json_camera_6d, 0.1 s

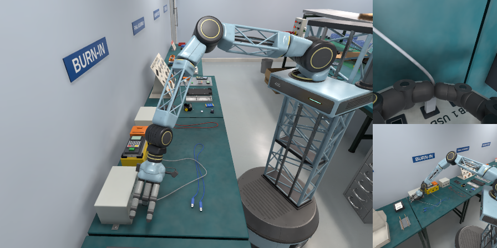R -160 316 828, -19 98 9, -1 9 -100, 0, tips 0 -13 158, 30 94 177, 0 8 160, -30 94 177. Base. Camera 756, -2 -84 -55
{"arm": {"position": [-0.160, 0.316, 0.828], "rotation": [0.981, 0.192, 0.006, -0.011, 0.086, -0.996], "gripper": 0.000, "thumb": [0.000, -0.013, 0.158], "index": [0.030, 0.094, 0.177], "middle": [0.000, 0.008, 0.160], "ring": [-0.030, 0.094, 0.177]}, "base": [0.000, 0.000, 0.000]}

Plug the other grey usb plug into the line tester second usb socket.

{"arm": {"position": [-0.162, 0.318, 0.829], "rotation": [0.982, 0.187, 0.010, -0.007, 0.088, -0.996], "gripper": 0.000, "thumb": [0.000, -0.010, 0.156], "index": [0.030, 0.095, 0.176], "middle": [0.000, 0.003, 0.157], "ring": [-0.030, 0.095, 0.176]}, "base": [0.001, 0.000, -0.003]}
